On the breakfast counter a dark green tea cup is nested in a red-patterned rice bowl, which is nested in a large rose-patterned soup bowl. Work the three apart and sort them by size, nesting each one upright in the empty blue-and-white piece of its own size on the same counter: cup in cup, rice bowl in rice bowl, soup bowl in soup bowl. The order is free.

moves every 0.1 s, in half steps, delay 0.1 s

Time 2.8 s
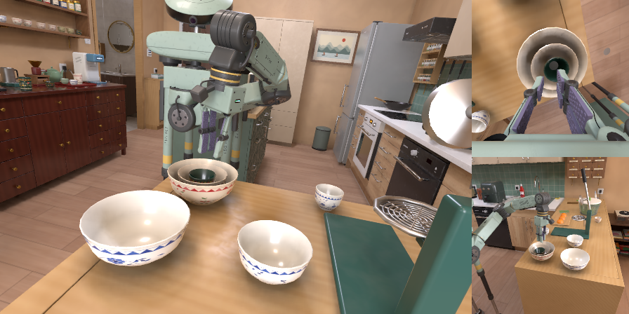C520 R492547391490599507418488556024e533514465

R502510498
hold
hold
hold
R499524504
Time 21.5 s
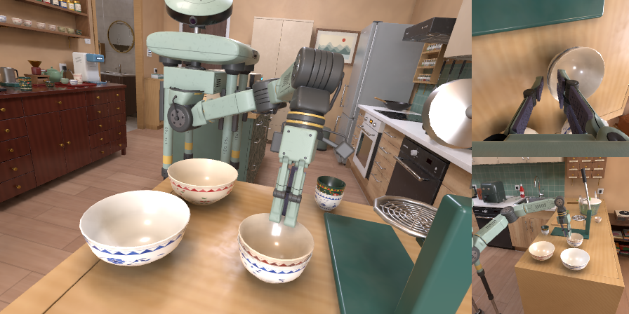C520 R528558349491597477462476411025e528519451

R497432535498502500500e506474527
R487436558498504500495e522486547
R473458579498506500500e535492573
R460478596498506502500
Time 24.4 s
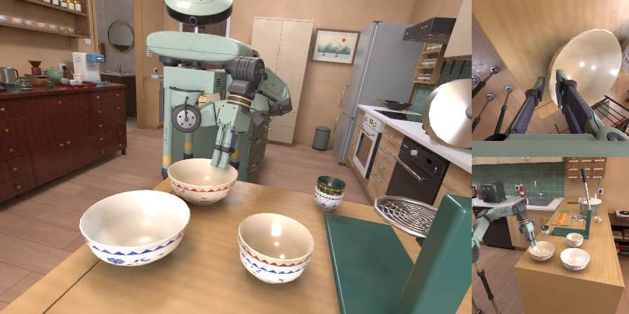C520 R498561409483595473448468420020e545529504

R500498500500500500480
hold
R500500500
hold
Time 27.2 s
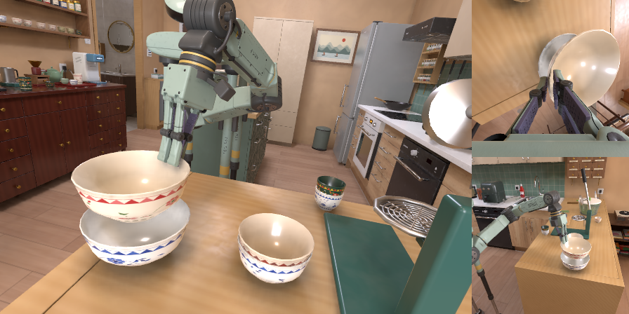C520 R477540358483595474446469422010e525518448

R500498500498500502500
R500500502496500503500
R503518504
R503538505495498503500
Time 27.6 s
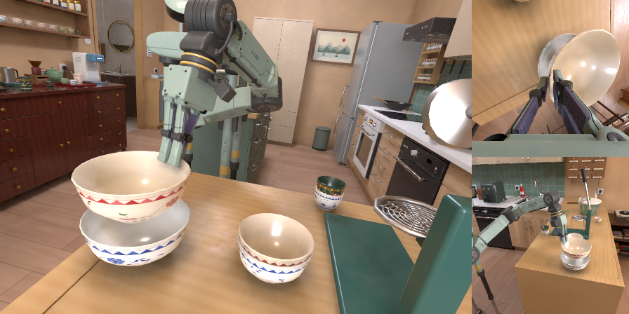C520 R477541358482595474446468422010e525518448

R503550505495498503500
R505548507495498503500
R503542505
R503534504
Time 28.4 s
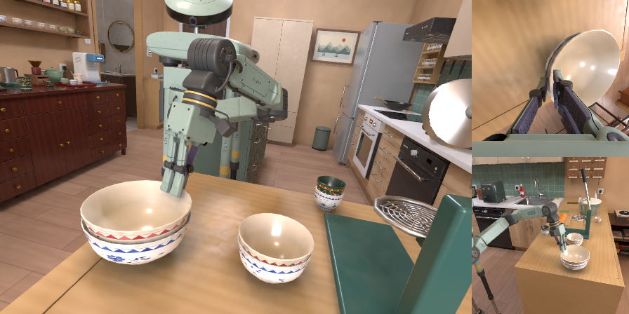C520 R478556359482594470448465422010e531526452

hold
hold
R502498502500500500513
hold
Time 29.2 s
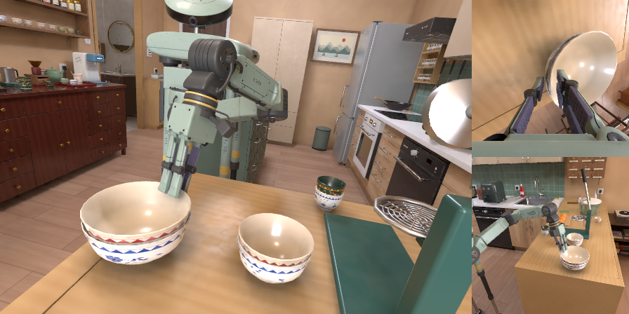C520 R478556359482594471448465422023e532526452

R500498502
R504478507
R509454515
R511428526504498497500
R512418538507500496540
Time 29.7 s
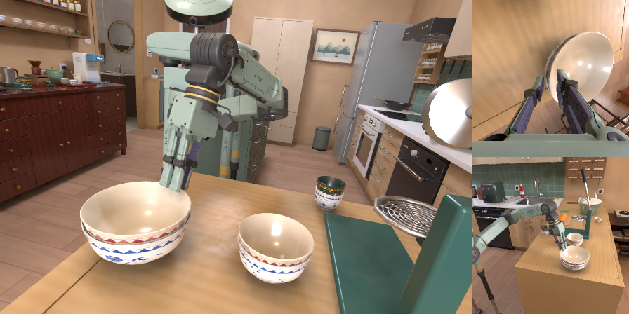C520 R479552361482594471448465422023e531524453

R506416548511500494540
R502422551515500491540
R500440543514500489540
R498460531511500492500
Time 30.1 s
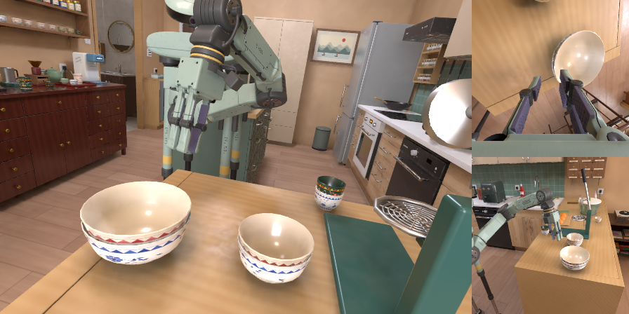C520 R481535370486596477447473420038e528514456

R499482516507500496500
R499492506
hold
hold
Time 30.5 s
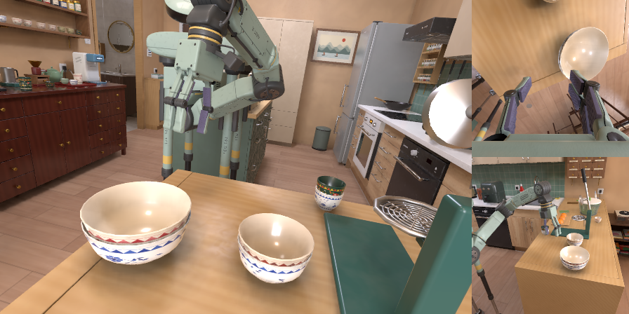C520 R480529374489598482446479419070e526509456

hold
hold
hold
hold
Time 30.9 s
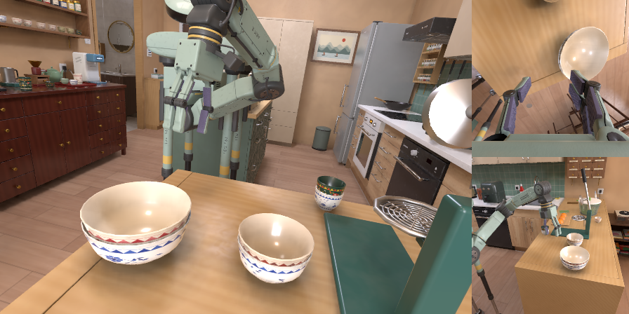C520 R480529374489598482446479419070e526509456

hold
hold
hold
hold
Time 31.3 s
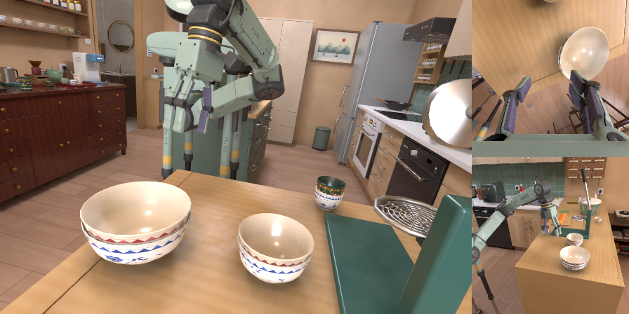C520 R480529374489598482446479419070e526509456

done
